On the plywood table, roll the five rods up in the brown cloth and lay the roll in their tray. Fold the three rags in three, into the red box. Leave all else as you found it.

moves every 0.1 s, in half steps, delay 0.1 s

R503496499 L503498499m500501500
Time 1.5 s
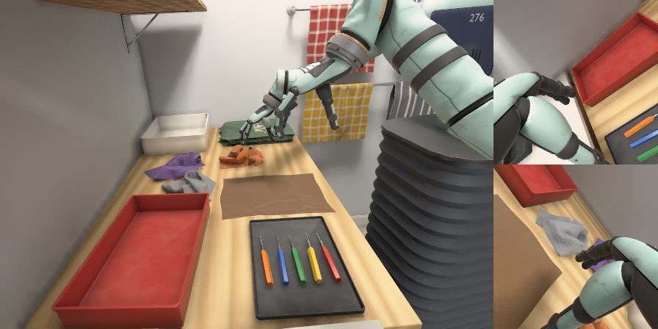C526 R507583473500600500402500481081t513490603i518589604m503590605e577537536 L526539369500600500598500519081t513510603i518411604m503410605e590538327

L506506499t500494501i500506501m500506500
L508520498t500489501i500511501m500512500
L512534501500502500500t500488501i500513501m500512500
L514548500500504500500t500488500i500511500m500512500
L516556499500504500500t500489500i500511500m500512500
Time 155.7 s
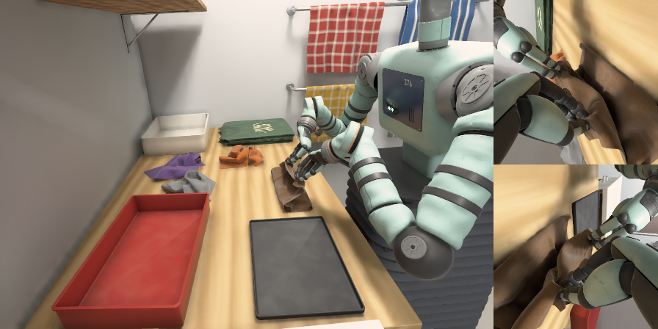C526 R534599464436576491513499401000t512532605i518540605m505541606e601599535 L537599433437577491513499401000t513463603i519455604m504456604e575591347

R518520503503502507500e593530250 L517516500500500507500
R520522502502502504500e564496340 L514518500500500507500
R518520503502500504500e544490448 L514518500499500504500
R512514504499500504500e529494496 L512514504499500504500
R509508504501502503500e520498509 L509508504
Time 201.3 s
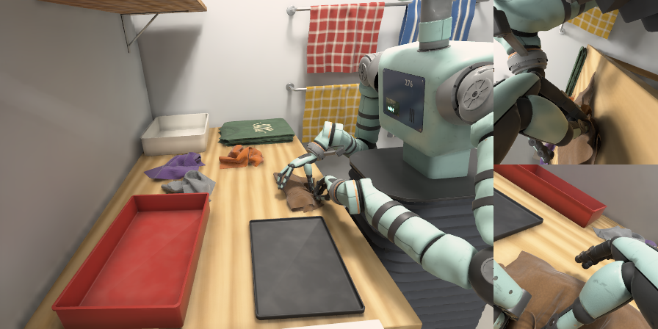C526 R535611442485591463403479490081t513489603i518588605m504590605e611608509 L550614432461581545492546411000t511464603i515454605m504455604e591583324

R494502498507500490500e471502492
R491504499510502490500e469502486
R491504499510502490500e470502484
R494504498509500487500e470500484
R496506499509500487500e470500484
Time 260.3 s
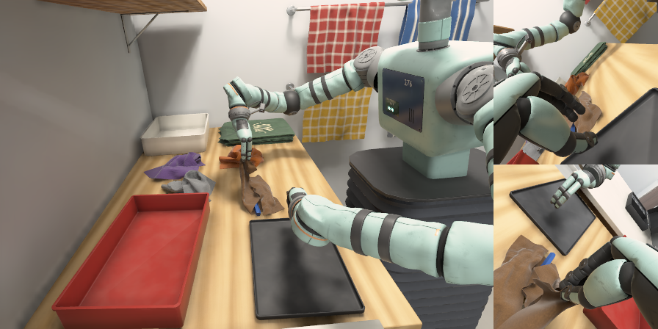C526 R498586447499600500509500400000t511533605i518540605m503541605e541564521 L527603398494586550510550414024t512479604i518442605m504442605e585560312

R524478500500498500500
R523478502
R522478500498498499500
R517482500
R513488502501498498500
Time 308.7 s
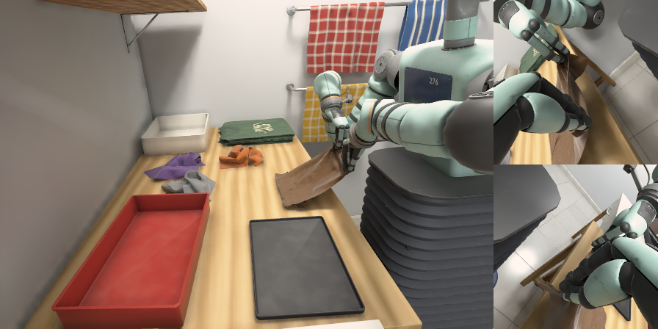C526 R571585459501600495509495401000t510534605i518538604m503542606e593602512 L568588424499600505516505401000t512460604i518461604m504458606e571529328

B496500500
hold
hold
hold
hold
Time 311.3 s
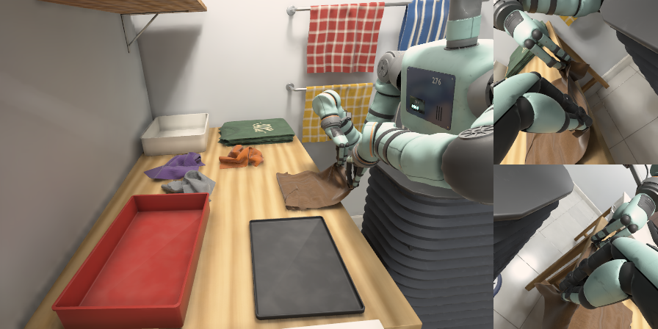C526 R573600459506600492508492401000t510534605i518538604m503542606e614608506 L573601425504600506516505401000t512460604i518461604m504458606e573540328

R502522501e528504481 L503522499
R503522499497502501500e526504479 L504522501
R503522499e526504479 L504522501
R503524499e524502480 L504522501
R503524499497500501500e522500479 L502522501
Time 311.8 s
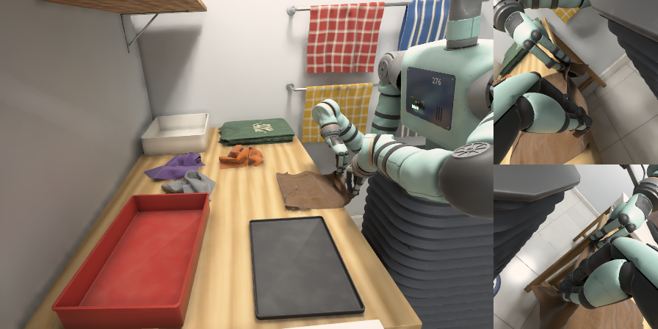C526 R573608459506599490507489401000t510534605i518538604m503542606e622609501 L573608425504600506516505401000t512460604i518461604m504458606e574546329

R502522501 L504524501
R502522501 L504524501
R503522499497500501500 L503522499
R504516501e514498490 L502516501
R502510501e507500505 L503510502
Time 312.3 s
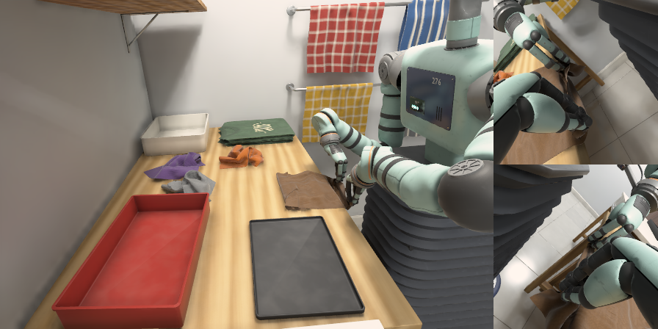C526 R574615458506599487508487401000t510534605i518538604m503542606e629609494 L574615424504600505516505401000t512460604i518461604m504458606e575551329

Re501500503
hold
R503498499
hold
hold
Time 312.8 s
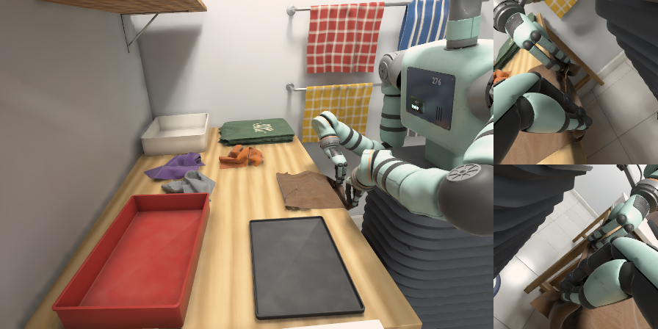C526 R574617458506599487508486401000t510534605i518538604m503542606e630609494 L574617425504600505516505401000t512460604i518461604m504458606e575552329

Lt504474487i497516491m500511494
Lt503485493i498508496m500504497
Lt502507500i500494500m500494498
Lt502517501i501483502m500489500
Lt503516501i501484501m500487500
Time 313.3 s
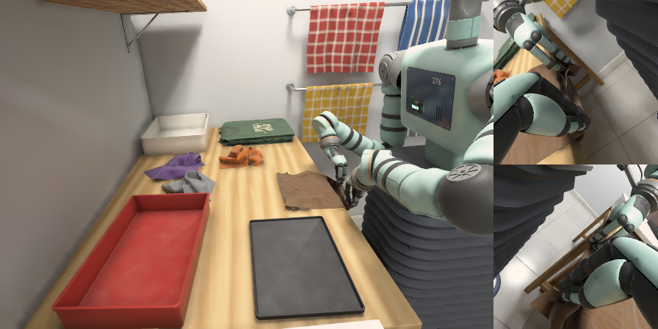C526 R574617458506599487508486401000t510534605i518538604m503542606e630609494 L574616425504600505516505401000t510460603i517459604m503454605e575552329

Lt504519500m500489500
Lt501508500m501494500
Lm500499500
Lt499500500
Lm500501500
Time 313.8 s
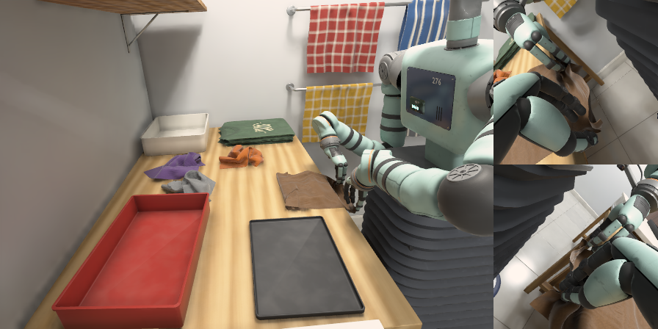C526 R574617458506599487508486401000t510534605i518538604m503542606e630609494 L574616425504600505516505401023t513479605i517444606m503443605e575552329

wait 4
L502498501
hold
hold
hold
R502502501493500500500 L500488500500498500500
R501508503484500499500 L501480498
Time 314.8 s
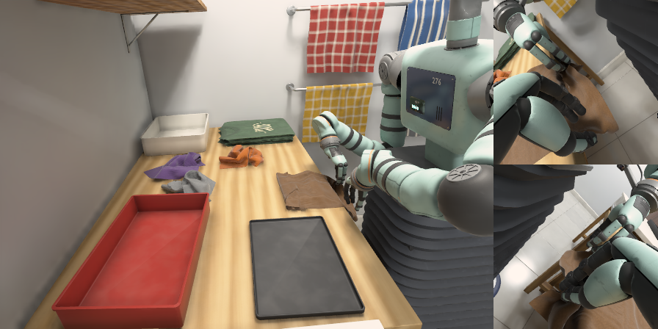C526 R574617458506599486508486401000t510534605i518538604m503542606e630609494 L574616425504600505516505401022t513478604i517444606m503443605e575553329

R502510504482500497500e513498495 L501478498500498500500
R503510502484502499500e514498497 L501478498500496500500
R502512501484502499500e513498495 L501478498500496500500
R502510501483502500500e509500497 L499478497500496500500
R502510501483500500500e508500498 L499478497
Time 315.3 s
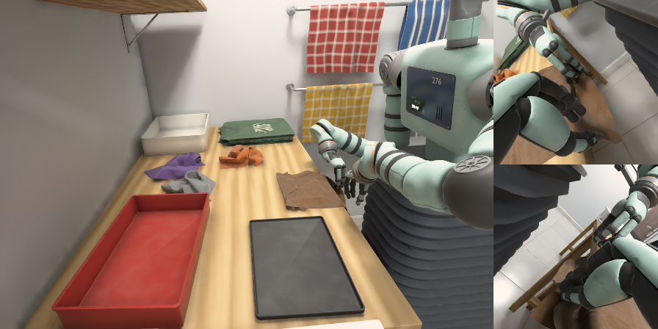C526 R574620458508595470506469405000t510534605i518538604m503542606e634609492 L574611424504600506519505402022t513478604i517444606m503443605e575549328

R502512501484500499500e506500502 L499478497500498500500
R501510503484502499500e506498502 L499476497500496500500
R502508504484502499500e505498503 L502478497500496500500
R503504502
R502500501497500501500 L502496501
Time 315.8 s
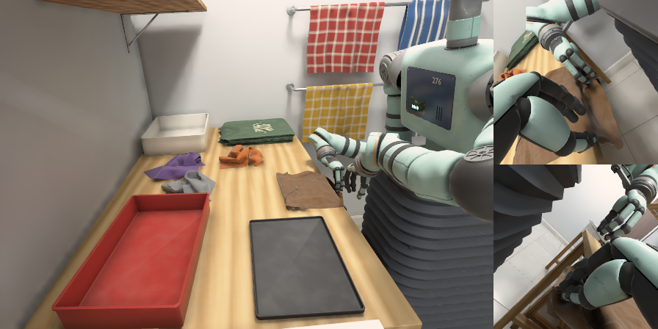C526 R574623458509589456505455411000t510534605i518538604m503542606e636608493 L573605423504600506522505403022t513478604i517444606m503443605e576545326

hold
hold
L494494508503492499500t500503500i500497500m500497500
L485492514504484498500t500508500i500491500m500492500
L478490521505476496500t500513500i500486500m500486500
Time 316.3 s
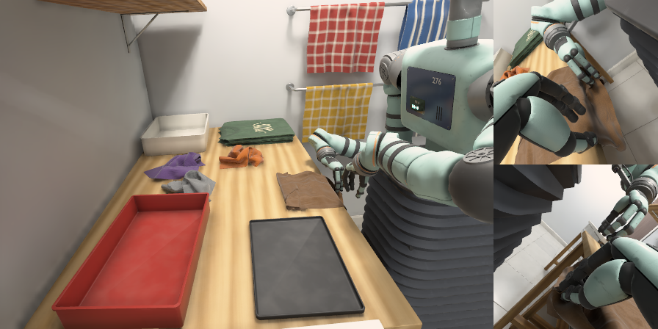C526 R574623458508589455505455411000t510534605i518538604m503542606e636608493 L572605424504600508526506404025t512480604i517442606m503442605e576546327

L472490527507470497500t500516500i500484500m500484500
L471490528509468497500t500518500i500483500m500482500
L472490529509468497500t500518500i500483499m500482500
L471488528507468497500t500515499i500487499m500486500
L471488528507468497500i500492498
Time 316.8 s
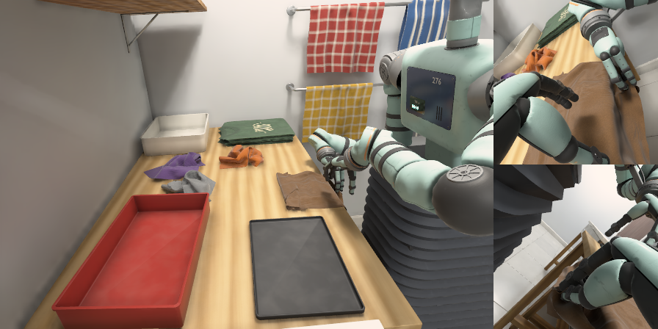C526 R574623458508589455505455411000t510534605i518538604m503542606e636608493 L564603432505599516553511416076t512505604i518416605m503416606e574553331

L472488529509468497500
L473490528509470497500
L472490527508470496500
L471490528507468497500
L473492528508468498500
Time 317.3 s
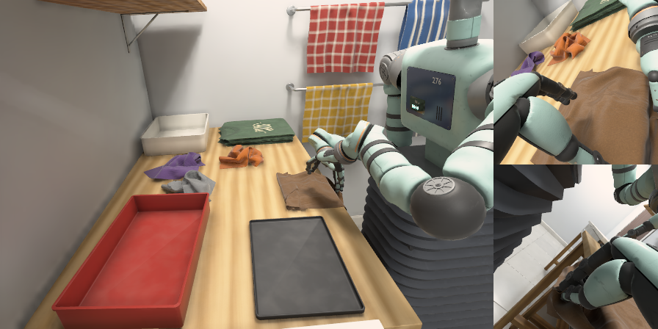C526 R574623458508589455505455411000t510534605i518538604m503542606e636608493 L555600440504597524576513436081t512510603i517414605m503411606e572562338

L478496524508468498500
L489502516504468501500
L496506509504468505500e506536531
L500508507503468507500
L501508506503468507500
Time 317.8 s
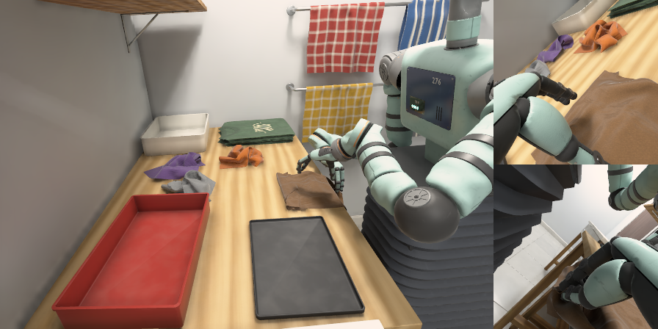C526 R574624458508589455505455411000t510534605i518538604m503542606e636609493 L550601445495595530592516464081t512511603i517414605m503411606e572571348

L502510504503468507500
L503512502502468508500
L505514503500468507500
L505514503501468506500e530544540
L503510502501474506500
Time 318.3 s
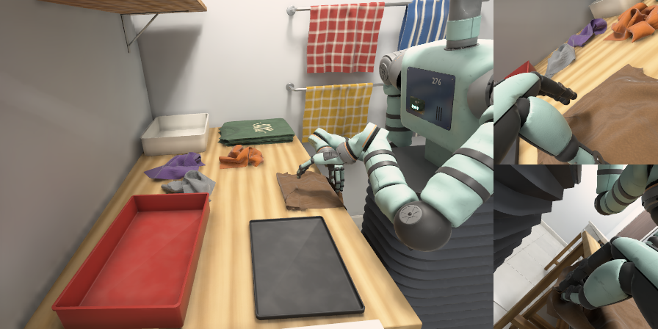C526 R574623458508589455505455411000t510534605i518538604m503542606e636609493 L550605446480594528597522494081t512511603i517414605m503411606e579585358

L503504502502484504500
L503500502501492503500
hold
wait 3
L501498498
hold
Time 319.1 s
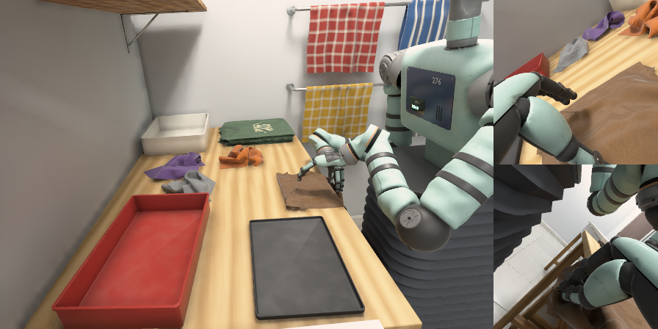C526 R574623458508589455505455411000t510534605i518538604m503542606e636609493 L550606446475593526597525505081t512511603i517414605m503411606e584590363

hold
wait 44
L503500499
L504504501
L504508501
L506510499
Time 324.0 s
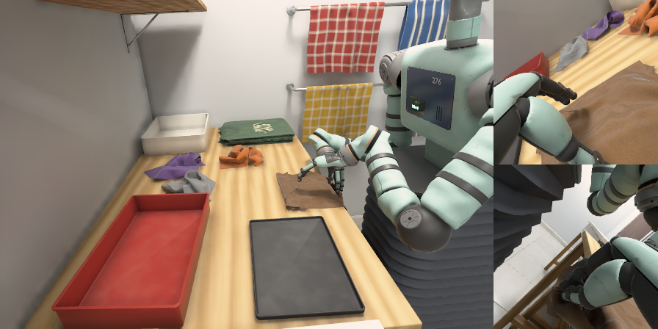C526 R574623458508589455505455411000t510534605i518538604m503542606e636609493 L550607446475593526597525505081t512511603i517414605m503411606e584591363

L506512499
L503512499
L503512499
L500512500e493494495
L500508500
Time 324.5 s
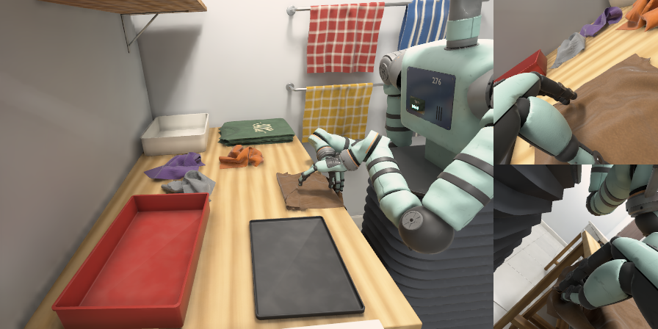C526 R574623458508589455505455411000t510534605i518538604m503542606e636609493 L551611446475593526597525505081t512511603i517414605m503411606e585591362

L501504498
L501502498
hold
hold
hold
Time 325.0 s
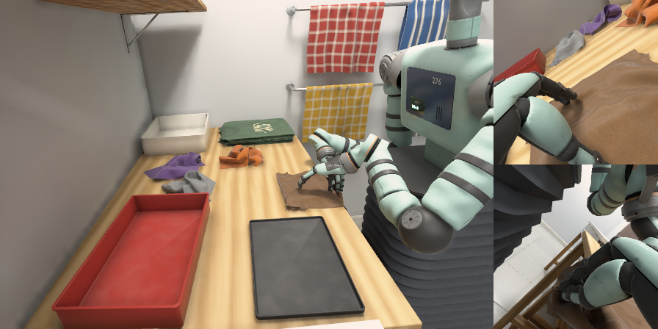C526 R574623458508589455505455411000t510534605i518538604m503542606e636609493 L550613446475593526597525505081t512511603i517414605m503411606e584590362

R501500498 L496496499
R502504497e499500509 L488496499498500499500
R502504497e500500514 L486496500
R501504498e499500512 L487496501
R502504497e499500509 L486498500498500499500
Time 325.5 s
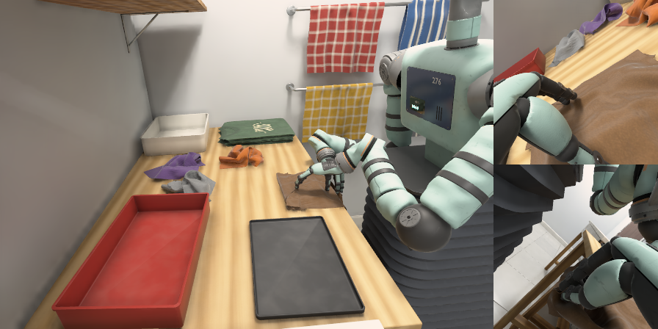C526 R574625458509589455505455411000t510534605i518538604m503542606e637609494 L548613446476594525597524505081t512511603i517414605m503411606e583589362

R504502498e499500509 L487498498
R504502498e499500509 L487496498
R502504497e499500509 L486496500497500501500
R502504497e498500510 L487496501
R501504498e498500510 L488496499
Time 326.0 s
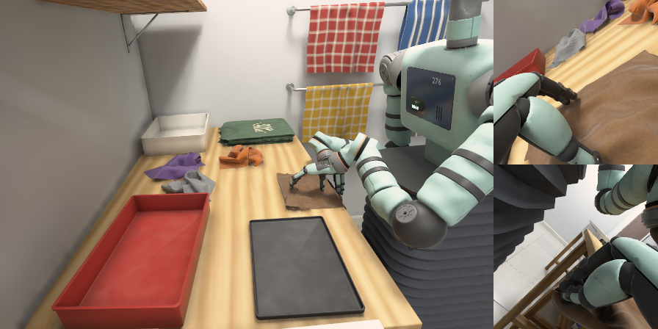C526 R574626457509589455505455411000t510534605i518538604m503542606e637609497 L543613446476594523597524504081t512511603i517414605m503411606e580587362

R501500498500500500500e497500505 L494496498
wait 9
R502498501
hold
hold
L496498499498498499500
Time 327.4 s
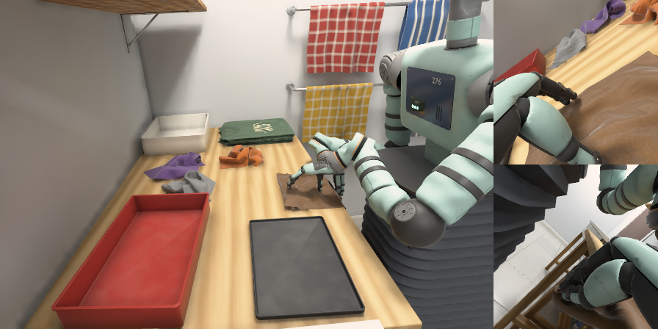C526 R574627457509589455505455411000t510534605i518538604m503542606e637609498 L542613445476594523597524504081t512511603i517414605m503411606e579586362

L488498499496498499500
L486498500
L486498500497500501500
L487498498496498499500
L487496498496498499500
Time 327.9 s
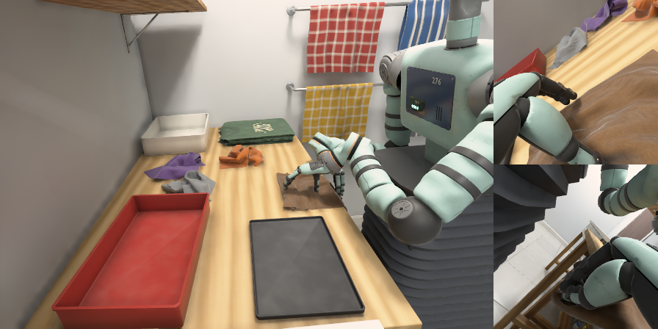C526 R574627457509589455505455411000t510534605i518538604m503542606e637609498 L539613445476595521597523504081t512511603i517414605m503411606e578586363

L487496498
L487498498497498501500
L487498498496498499500t501499500e488490506
L488498499496500499500
L493498500
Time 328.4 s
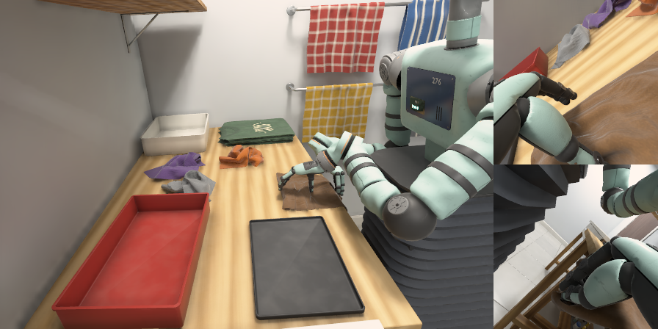C526 R574627457509589455505455411000t510534605i518538604m503542606e637609498 L535613445477596517597523505081t513511603i517414605m503411606e576584365

hold
hold
hold
Lt499499500
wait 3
Lt500499500
Lt500498500
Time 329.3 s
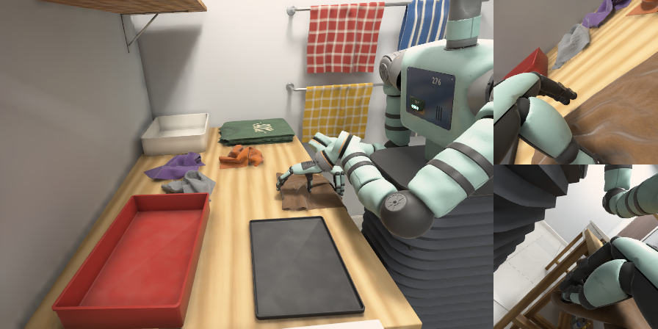C526 R574627457509589455505455411000t510534605i518538604m503542606e637609498 L533613445477596516597522505081t513510603i517414605m503411606e575583365

Lt500497500
Lt500497500
Lt500497501
Lt500497501
R501498498
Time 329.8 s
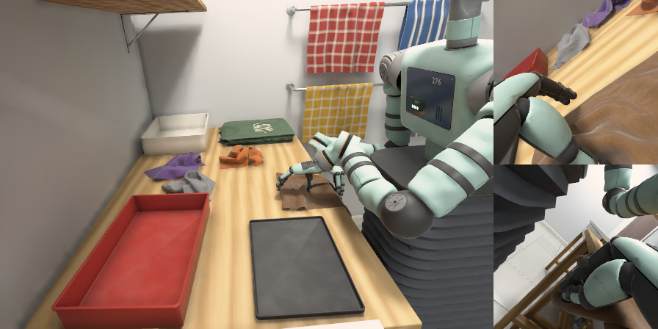C526 R574627457509589455505455411000t510534605i518538604m503542606e637609498 L534613445477596516597522505081t513508603i517414605m503411606e575583365

R502500497 L498498499499500497500
R501502496e497500508 L496500499498498492500t500498500
R500506493e498500510 L494502498496498488500
R501508491e498500506 L492502497495500487500
R502506494e500500507 L491502499493500485500
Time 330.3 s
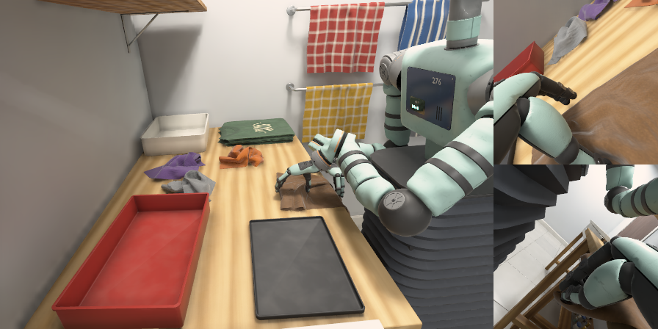C526 R574628456509589455505455411000t510534605i518538604m503542606e637609499 L533614445484598514599515505081t513507603i517414605m503411606e575583366

R503504495e499500509 L493502500493498485500
R502502497 L496502499492498487500
L497502501492500487500
L500502500495500489500
L500500500496500492500
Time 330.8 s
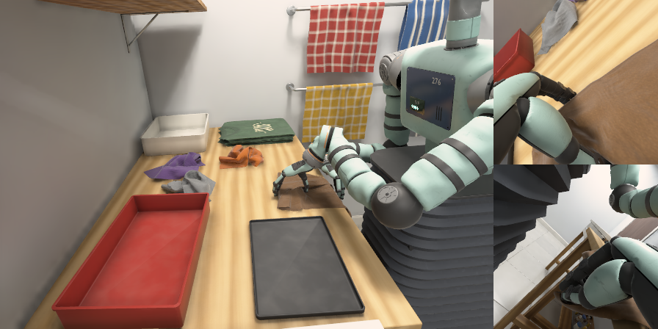C526 R574629455509589455505455411000t510534605i518538604m503542606e637609501 L531616445497600507600502505081t513507603i517413605m503411606e573582370

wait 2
Lm500499499
hold
L499498497
R502498497
Lt499499500
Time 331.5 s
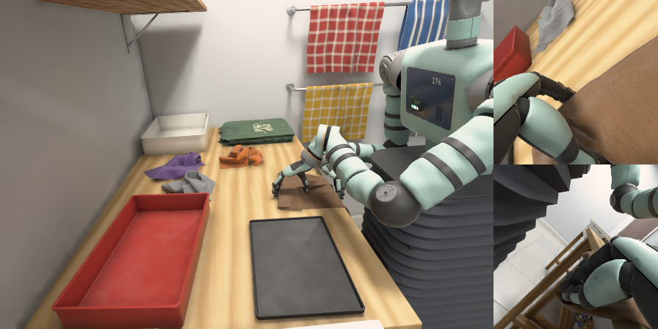C526 R574629455509589455505455411000t510534605i518538604m503542606e637609501 L531616444500600505600500505081t513507603i517413605m503410605e572581371

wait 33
Lt500499500
hold
hold
hold
hold
hold
hold
Rt506528486m502489494
Rt505522490i498488494m501493496
Rt504505497i500505501m501505499
Rt503489500i500518501m500515500
Rt503484500i500521501m501515500
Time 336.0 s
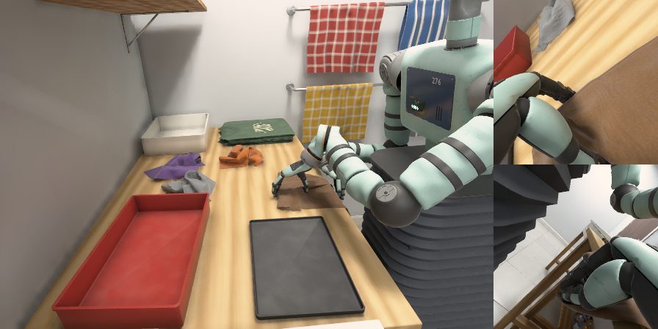C526 R574629454509589455505455411000t510534604i518541605m502545605e637609500 L531616444500600505600500505081t513507603i517412605m503410605e572581371

Rt503482501i499519499m501515500
Rt501491500i500509500m501508500
Rt500497500m501503500
Ri500499500
Ri500499500
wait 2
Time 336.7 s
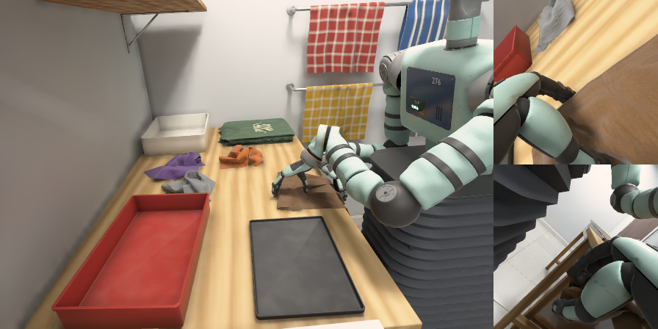C526 R574629454509589455505455411031t513518604i518561605m504560605e638609500 L531616444500600505600500505081t513507603i517412605m503410605e572581371

hold
R503482509502500501500e496498527
R505466518e492496558
R506452526503500499500e487490579
R505442535504500501500e483486581
R500442542504500501500e478484570
